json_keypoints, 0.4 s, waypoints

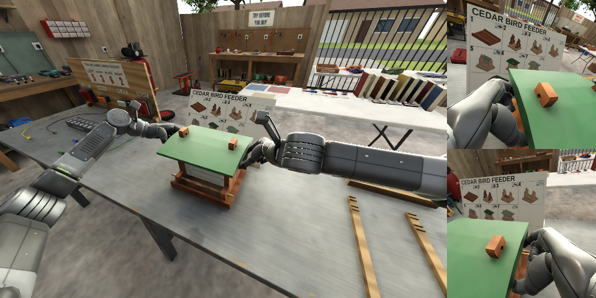R 521 21 164, 16 67 -73, 96 -28 -5, 44, tips 10 7 123, 15 89 124, 6 44 75, -10 40 66, -21 39 60. L 586 264 144, -23 -76 -60, -97 24 6, 47, tips 13 -5 123, 14 -89 124, 7 -43 74, -10 -40 66, -21 -39 60. Base. Head 10 31. Camera 134 17 491, 78 15 -61, 17 -98 -2
{"right": {"points": [502.7, -58.8, 251.2, 490.6, 30.1, 165.3, 552.0, 12.1, 161.9], "thumb": [10.4, 7.5, 123.3], "index": [14.8, 89.4, 124.0], "middle": [5.9, 43.6, 74.6], "ring": [-10.0, 40.4, 66.0], "little": [-21.2, 39.2, 59.6]}, "left": {"points": [613.4, 356.2, 216.0, 553.5, 272.6, 145.6, 618.3, 256.2, 141.8], "thumb": [12.8, -4.5, 123.3], "index": [14.2, -89.5, 124.0], "middle": [6.5, -43.5, 74.4], "ring": [-9.8, -39.8, 65.9], "little": [-21.0, -38.6, 60.1]}, "base": [0.0, 0.0, 0.000], "head": [0.174, 0.549]}

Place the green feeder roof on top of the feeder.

{"right": {"points": [502.3, -58.5, 238.7, 490.1, 30.7, 152.9, 553.1, 12.2, 149.8], "thumb": [15.1, 5.2, 123.4], "index": [15.6, 89.4, 124.0], "middle": [6.4, 43.6, 74.4], "ring": [-9.2, 39.9, 66.0], "little": [-20.5, 38.7, 59.7]}, "left": {"points": [613.6, 356.0, 204.2, 553.7, 272.7, 133.4, 618.6, 256.3, 129.6], "thumb": [15.0, -4.5, 123.4], "index": [14.5, -89.1, 124.2], "middle": [6.5, -43.5, 74.5], "ring": [-9.8, -40.3, 66.0], "little": [-20.7, -38.5, 60.1]}, "base": [0.2, 0.2, 0.000], "head": [0.171, 0.549]}
